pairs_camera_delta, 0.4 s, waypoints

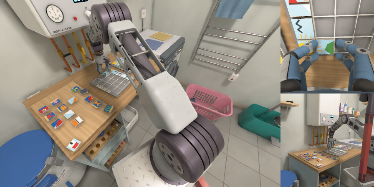R -288 -181 830, 0 66 75, -52 64 -56, 41, tips 18 -29 147, 18 28 146, -18 29 147, -18 -29 146. Base. Camera 1345, 0 -66 -75

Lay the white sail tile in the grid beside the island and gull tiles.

position x=+20 y=+110 z=-117 rotation rx=+0.0 ry=+0.9 rz=+1.0 grip=+1 thumb thumb_x=+0 thumb_y=+0 thumb_z=+0 index index_x=+0 index_y=+1 index_z=+0 middle middle_x=+0 middle_y=+1 middle_z=+0 ring ring_x=+0 ring_y=-1 ring_z=+0 | base forward=+0 left=+0 turn_left=+0.0
